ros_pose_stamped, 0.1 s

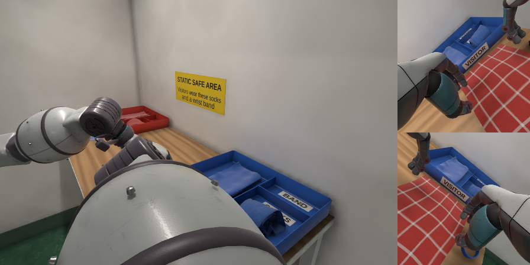R 476 -102 91, 1 1 -100, 98 18 1, 38, tips 21 29 153, 30 87 154, 6 87 154. L 495 113 91, 1 -1 -100, -96 28 -1, 38, tips 21 -29 153, 30 -87 155, 6 -88 154. Base. Camera 283 -411 477, 54 76 -36, 82 -58 1
right_pose: {position: {x: 0.4760, y: -0.1025, z: 0.0911}, orientation: {x: -0.642, y: -0.767, z: -0.008, w: 0.001}}
right_gripper: {position: 0.0383}
right_thumb: {thumb_x: 0.0213, thumb_y: 0.0286, thumb_z: 0.1532}
right_index: {index_x: 0.0296, index_y: 0.0874, index_z: 0.1544}
right_middle: {middle_x: 0.0057, middle_y: 0.0872, middle_z: 0.1541}
left_pose: {position: {x: 0.4955, y: 0.1127, z: 0.0914}, orientation: {x: -0.601, y: 0.799, z: -0.006, w: 0.002}}
left_gripper: {position: 0.0384}
left_thumb: {thumb_x: 0.0215, thumb_y: -0.0287, thumb_z: 0.1530}
left_index: {index_x: 0.0301, index_y: -0.0872, index_z: 0.1546}
left_middle: {middle_x: 0.0060, middle_y: -0.0877, middle_z: 0.1543}
base: {forward: 0.0000, left: 0.0000, turn_left: 0.000}

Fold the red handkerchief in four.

right_pose: {position: {x: 0.4744, y: -0.1016, z: 0.0681}, orientation: {x: -0.691, y: -0.723, z: -0.009, w: -0.004}}
right_gripper: {position: 0.0382}
right_thumb: {thumb_x: 0.0211, thumb_y: 0.0283, thumb_z: 0.1532}
right_index: {index_x: 0.0297, index_y: 0.0881, index_z: 0.1544}
right_middle: {middle_x: 0.0057, middle_y: 0.0880, middle_z: 0.1546}
left_pose: {position: {x: 0.4918, y: 0.1081, z: 0.0674}, orientation: {x: -0.642, y: 0.767, z: -0.004, w: 0.006}}
left_gripper: {position: 0.0387}
left_thumb: {thumb_x: 0.0214, thumb_y: -0.0290, thumb_z: 0.1531}
left_index: {index_x: 0.0301, index_y: -0.0874, index_z: 0.1549}
left_middle: {middle_x: 0.0055, middle_y: -0.0877, middle_z: 0.1543}
base: {forward: 0.0000, left: 0.0002, turn_left: 0.000}
